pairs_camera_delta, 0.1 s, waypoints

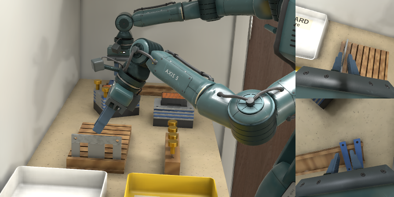R -90 -67 1763, -5 95 32, -100 -6 2, 32. L -115 64 1165, -54 79 29, 3 -32 95, 17. Base. Camera 553, 5 -95 -32

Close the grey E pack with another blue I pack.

R: position x=-1 y=+9 z=-9 rotation rx=-0.5 ry=+0.5 rz=-0.1 | L: position x=-1 y=+16 z=+5 | base forward=+0 left=+0 turn_left=+0.0
